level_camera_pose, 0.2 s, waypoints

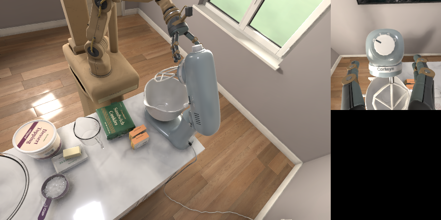R 154 350 495, 54 45 -71, -79 -2 -61, 106, tips 0 -64 122, 10 62 123, -10 63 123. Camera 1707, 15 81 56, 98 -19 0
R538587374554545429421498439106t500500500i500500500m500500500

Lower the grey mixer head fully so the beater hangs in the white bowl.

R545590366555543428421499438106t500501500
